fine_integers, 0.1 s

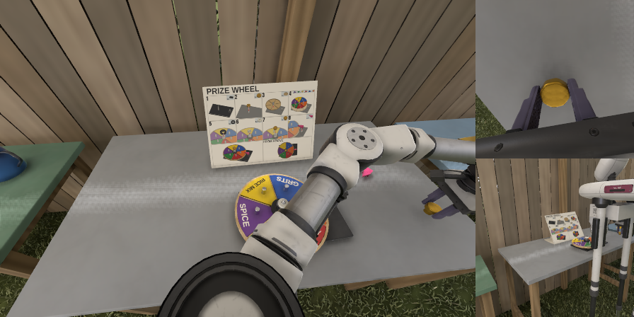R 454 -616 54, 1 0 -100, 99 -15 1, 36. Base. Camera 249 -7 549, 68 -6 -73, -9 -100 0
45369,-61604,5355,23722,20438,113,3648,0,0,0

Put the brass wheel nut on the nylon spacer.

45850,-56138,6855,20632,23731,138,2539,-5,-17,-2
